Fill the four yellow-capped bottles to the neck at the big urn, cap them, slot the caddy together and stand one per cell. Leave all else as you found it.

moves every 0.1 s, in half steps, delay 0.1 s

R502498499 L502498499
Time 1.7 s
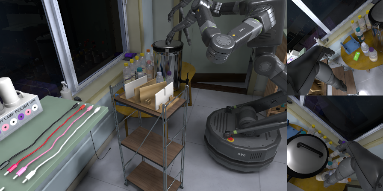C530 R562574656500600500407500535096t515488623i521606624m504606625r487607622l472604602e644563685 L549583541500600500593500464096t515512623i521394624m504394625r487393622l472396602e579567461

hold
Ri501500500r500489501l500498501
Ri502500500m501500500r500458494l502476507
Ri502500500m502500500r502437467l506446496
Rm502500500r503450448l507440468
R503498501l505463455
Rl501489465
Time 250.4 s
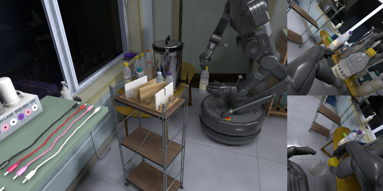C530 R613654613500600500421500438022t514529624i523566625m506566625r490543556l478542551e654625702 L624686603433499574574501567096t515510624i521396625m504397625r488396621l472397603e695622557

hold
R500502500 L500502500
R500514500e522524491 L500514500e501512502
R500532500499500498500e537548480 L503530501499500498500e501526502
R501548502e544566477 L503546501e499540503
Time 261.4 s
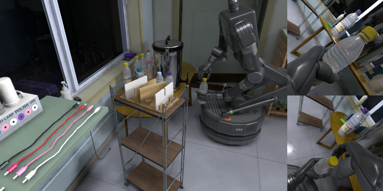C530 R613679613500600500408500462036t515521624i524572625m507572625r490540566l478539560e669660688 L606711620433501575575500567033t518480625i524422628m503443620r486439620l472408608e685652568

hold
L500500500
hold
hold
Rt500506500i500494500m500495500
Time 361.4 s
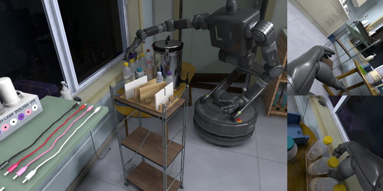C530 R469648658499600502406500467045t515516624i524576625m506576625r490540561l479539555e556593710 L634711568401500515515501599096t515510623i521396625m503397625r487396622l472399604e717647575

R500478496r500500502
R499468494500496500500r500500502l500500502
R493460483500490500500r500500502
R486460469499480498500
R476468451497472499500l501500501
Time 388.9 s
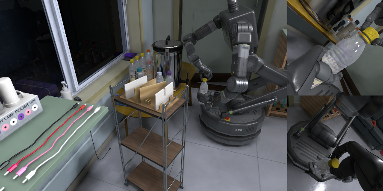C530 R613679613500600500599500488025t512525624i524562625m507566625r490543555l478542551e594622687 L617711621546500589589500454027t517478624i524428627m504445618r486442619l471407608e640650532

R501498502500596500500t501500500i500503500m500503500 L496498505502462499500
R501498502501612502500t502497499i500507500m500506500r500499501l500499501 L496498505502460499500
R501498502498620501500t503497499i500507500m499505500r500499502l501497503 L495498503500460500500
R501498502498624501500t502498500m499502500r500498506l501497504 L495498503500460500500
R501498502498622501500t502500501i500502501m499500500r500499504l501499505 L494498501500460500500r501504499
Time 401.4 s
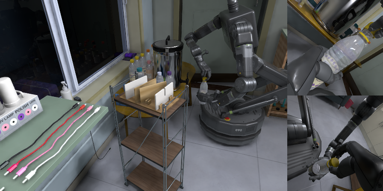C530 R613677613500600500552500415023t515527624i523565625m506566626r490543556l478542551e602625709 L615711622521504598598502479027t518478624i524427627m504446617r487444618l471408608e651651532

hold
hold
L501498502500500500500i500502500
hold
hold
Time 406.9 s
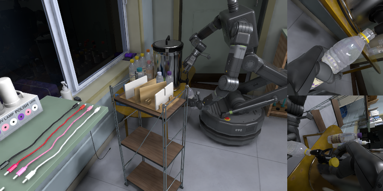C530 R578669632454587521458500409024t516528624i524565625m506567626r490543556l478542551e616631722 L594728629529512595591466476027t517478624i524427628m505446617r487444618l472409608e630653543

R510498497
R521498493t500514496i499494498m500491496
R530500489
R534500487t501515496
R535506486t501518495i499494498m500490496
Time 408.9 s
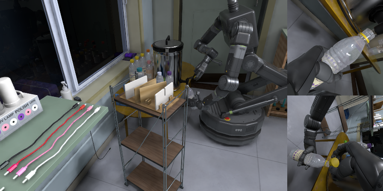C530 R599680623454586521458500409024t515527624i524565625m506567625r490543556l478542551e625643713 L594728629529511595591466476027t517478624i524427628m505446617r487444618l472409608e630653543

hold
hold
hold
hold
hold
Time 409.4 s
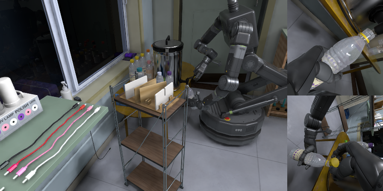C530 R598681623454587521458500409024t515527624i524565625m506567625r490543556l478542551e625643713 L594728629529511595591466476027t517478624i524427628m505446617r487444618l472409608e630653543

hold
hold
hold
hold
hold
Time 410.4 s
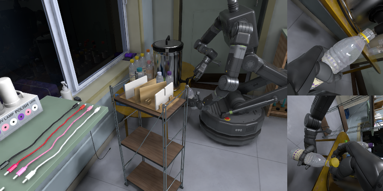C530 R598681623454586521458500409024t515527624i524565625m506567625r490543556l478542551e625643713 L594728629529511595591466476027t517478624i524427628m505446617r487444618l472409608e630653543

hold
hold
hold
hold
hold
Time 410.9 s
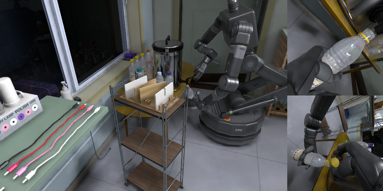C530 R598681623454587521458500409024t515527624i524565625m506567625r490543556l478542551e625643713 L594728629529511595591466476027t517478624i524427628m505446617r487444618l472409608e630653543

hold
hold
hold
hold
hold
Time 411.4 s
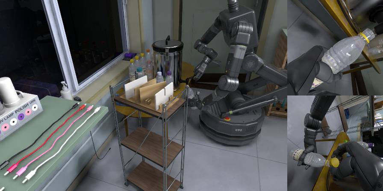C530 R598681623454587521458500409024t515527624i524565625m506567625r490543556l478542551e625643713 L594728629529511595591466476027t517478624i524427628m505446617r487444618l472409608e630653543

hold
hold
hold
hold
hold
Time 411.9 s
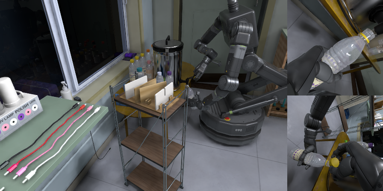C530 R598681623454587521458500409024t515527624i524565625m506567625r490543556l478542551e625643713 L594728629529511595591466476027t517478624i524427628m505446617r487444618l472409608e630653543

hold
hold
hold
hold
hold
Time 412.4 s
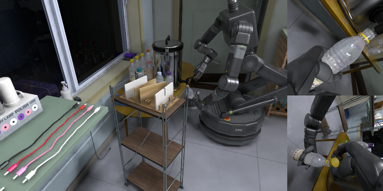C530 R598681623454587521458500409024t515527624i524565625m506567625r490543556l478542551e625643713 L594728629529511595591466476027t517478624i524427628m505446617r487444618l472409608e630653543

hold
hold
hold
hold
hold
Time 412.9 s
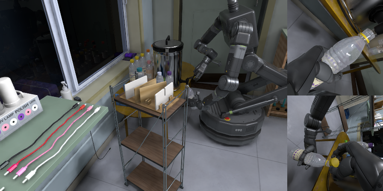C530 R598681623454587521458500409024t515527624i524565625m506567625r490543556l478542551e625643713 L594728629529511595591466476027t517478624i524427628m505446617r487444618l472409608e630653543

hold
hold
hold
hold
hold
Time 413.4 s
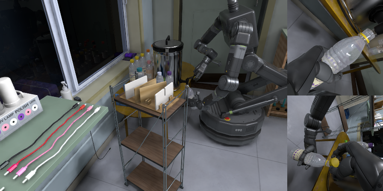C530 R598681623454587521458500409024t515527624i524565625m506567625r490543556l478542551e625643713 L594728629529511595591466476027t517478624i524427628m505446617r487444618l472409608e630653543

hold
Rt502515496
hold
hold
hold
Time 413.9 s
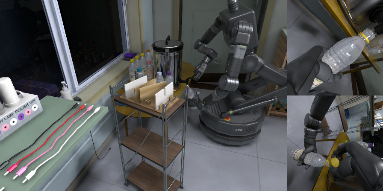C530 R598681623454587521458500409024t515527624i524565625m506567625r490543556l478542551e625643713 L594728629529511595591466476027t517478624i524427628m505446617r487444618l472409608e630653543

hold
hold
hold
hold
hold
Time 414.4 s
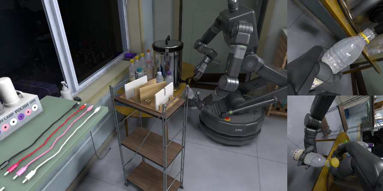C530 R598681623454587521458500409024t516527624i524565625m506567625r490543556l478542551e625643713 L594728629529511595591466476027t517478624i524427628m505446617r487444618l472409608e630653543

hold
hold
hold
hold
hold
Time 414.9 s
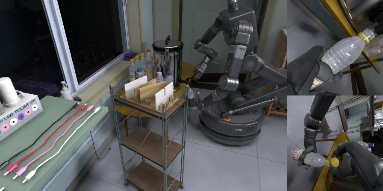C530 R598681623454587521458500409024t516527624i524565625m506567625r490543556l478542551e625643713 L594728629529511595591466476027t517478624i524427628m505446617r487444618l472409608e630653543

hold
Rt500514496i499494498
hold
hold
hold
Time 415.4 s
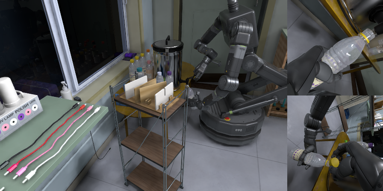C530 R598681623454587521458500409024t515527624i524565625m506567625r490543556l478542551e625643713 L594728629529511595591466476027t517478624i524427628m505446617r487444618l472409608e630653543

hold
hold
hold
hold
hold
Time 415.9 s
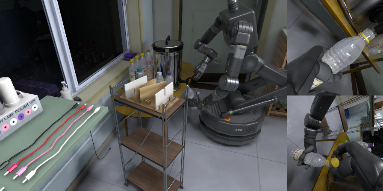C530 R598681623454587521458500409024t515527624i524565625m506567625r490543556l478542551e625643713 L594728629529511595591466476027t517478624i524427628m505446617r487444618l472409608e630653543

hold
hold
hold
hold
hold
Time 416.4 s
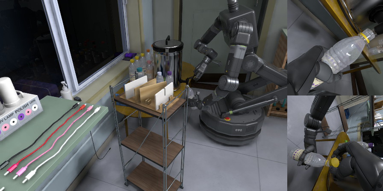C530 R598681623454587521458500409024t515527624i524565625m506567625r490543556l478542551e625643713 L594728629529511595591466476027t517478624i524427628m505446617r487444618l472409608e630653543

hold
hold
hold
hold
hold
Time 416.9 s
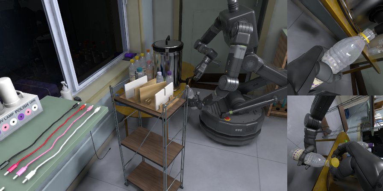C530 R598681623454587521458500409024t515527624i524565625m506567625r490543556l478542551e625643713 L594728629529511595591466476027t517478624i524427628m505446617r487444618l472409608e630653543

hold
hold
hold
hold
Rt499514497m500492498
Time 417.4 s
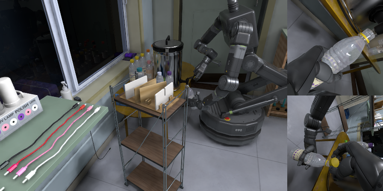C530 R598681623454587521458500409024t515527624i524565625m506567625r490543556l478542551e625643713 L594728629529511595591466476027t517478624i524427628m505446617r487444618l472409608e630653543

hold
hold
hold
hold
hold
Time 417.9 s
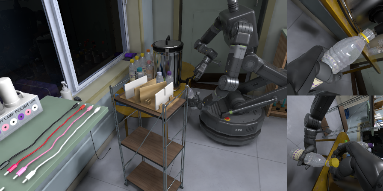C530 R598681623454587521458500409024t514527624i524564625m506567626r490543556l478542551e625643713 L594728629529511595591466476027t517478624i524427628m505446617r487444618l472409608e630653543

hold
hold
Rt501515496
hold
hold
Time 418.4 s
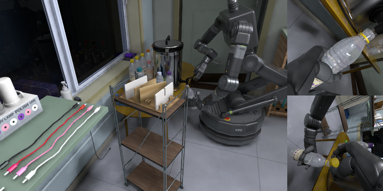C530 R598681623454587521458500409024t514527624i524564625m506567626r490543556l478542551e625643713 L594728629529511595591466476027t517478624i524427628m505446617r487444618l472409608e630653543

hold
hold
hold
hold
hold
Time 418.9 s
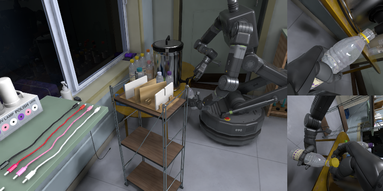C530 R598681623454587521458500409024t514527624i524564625m506567626r490543556l478542551e625643713 L594728629529511595591466476027t517478624i524427628m505446617r487444618l472409608e630653543

hold
Rt502515496i499495499m500491497
hold
hold
hold
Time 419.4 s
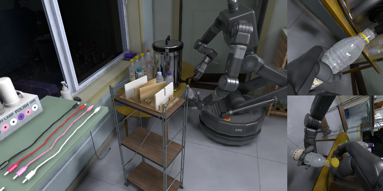C530 R598681623454587521458500409024t515527624i524565625m506567626r490543556l478542551e625643713 L594728629529511595591466476027t517478624i524427628m505446617r487444618l472409608e630653543

hold
hold
hold
hold
hold
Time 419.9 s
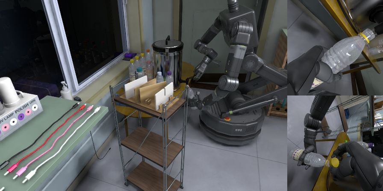C530 R598681623454587521458500409024t515527624i524565625m506567626r490543556l478542551e625643713 L594728629529511595591466476027t517478624i524427628m505446617r487444618l472409608e630653543

hold
hold
hold
hold
hold
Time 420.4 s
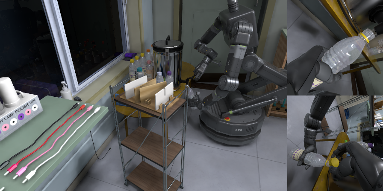C530 R598681623454587521458500409024t515527624i524565625m506567626r490543556l478542551e625643713 L594728629529511595591466476027t517478624i524427628m505446617r487444618l472409608e630653543

hold
hold
hold
hold
hold
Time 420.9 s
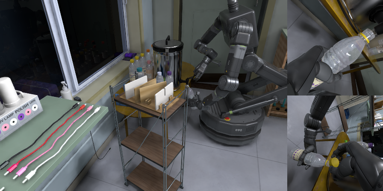C530 R598681623454587521458500409024t515527624i524565625m506567626r490543556l478542551e625643713 L594728629529511595591466476027t517478624i524427628m505446617r487444618l472409608e630653543

hold
hold
hold
hold
hold
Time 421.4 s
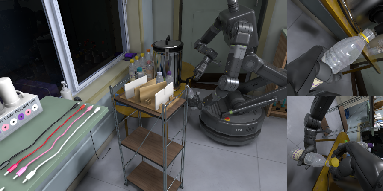C530 R598681623454587521458500409024t515527624i524565625m506567626r490543556l478542551e625643713 L594728629529511595591466476027t517478624i524427628m505446617r487444618l472409608e630653543

hold
hold
hold
hold
hold
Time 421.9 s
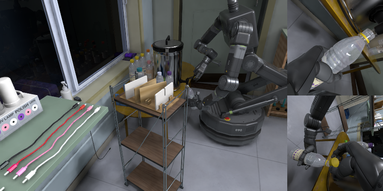C530 R598681623454587521458500409024t515527624i524565625m506567626r490543556l478542551e625643713 L594728629529511595591466476027t517478624i524427628m505446617r487444618l472409608e630653543

hold
hold
hold
hold
hold
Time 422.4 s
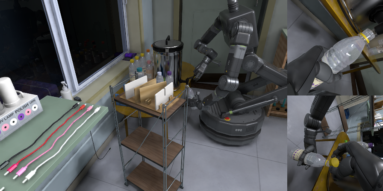C530 R598681623454587521458500409024t515527624i524565625m506567626r490543556l478542551e625643713 L594728629529511595591466476027t517478624i524427628m505446617r487444618l472409608e630653543

hold
hold
hold
hold
hold
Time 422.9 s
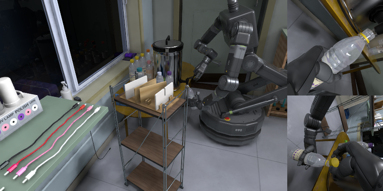C530 R598681623454587521458500409024t515527624i524565625m506567626r490543556l478542551e625643713 L594728629529511595591466476027t517478624i524427628m505446617r487444618l472409608e630653543

hold
hold
hold
hold
hold
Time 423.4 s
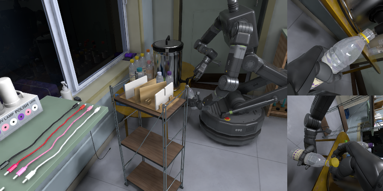C530 R598681623454587521458500409024t515527624i524565625m506567626r490543556l478542551e625643713 L594728629529511595591466476027t517478624i524427628m505446617r487444618l472409608e630653543

hold
hold
hold
hold
hold
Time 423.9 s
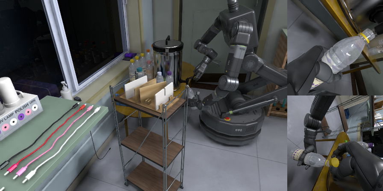C530 R598681623454587521458500409024t515527624i524565625m506567626r490543556l478542551e625643713 L594728629529511595591466476027t517478624i524427628m505446617r487444618l472409608e630653543

hold
hold
hold
hold
hold
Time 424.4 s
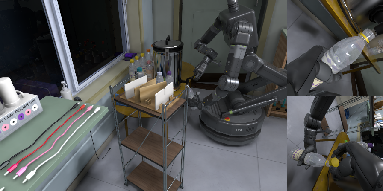C530 R598681623454587521458500409024t515527624i524565625m506567626r490543556l478542551e625643713 L594728629529511595591466476027t517478624i524426628m505446617r487444618l472409608e630653543

hold
hold
hold
hold
hold
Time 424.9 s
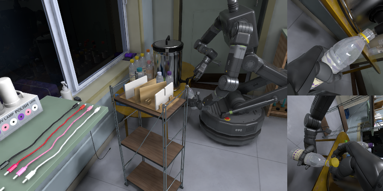C530 R598681623454587521458500409024t515527624i524565625m506567626r490543556l478542551e625643713 L594728629529511595591466476027t517478624i524426628m505446617r487444618l472409608e630653543

Rt501514496m500490496
hold
hold
hold
hold
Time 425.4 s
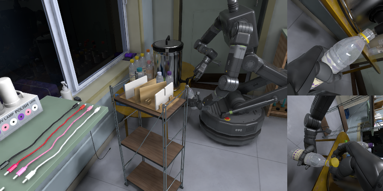C530 R598681623454587521458500409024t515527624i524565625m506567626r490543556l478542551e625643713 L594728629529511595591466476027t517478624i524426628m505446617r487444618l472409608e630653543

hold
hold
hold
hold
hold
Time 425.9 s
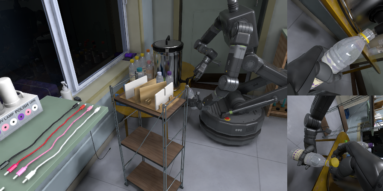C530 R598681623454587521458500409024t515527624i524565625m506567626r490543556l478542551e625643713 L594728629529511595591466476027t517478624i524426628m505446617r487444618l472409608e630653543

hold
hold
hold
hold
hold
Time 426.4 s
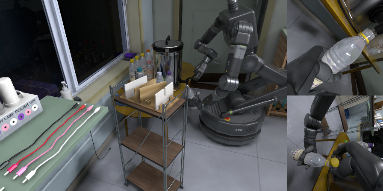C530 R598681623454587521458500409024t515527624i524565625m506567626r490543556l478542551e625643713 L594728629529511595591466476027t517478624i524426628m505446617r487444618l472409608e630653543

hold
hold
hold
hold
hold
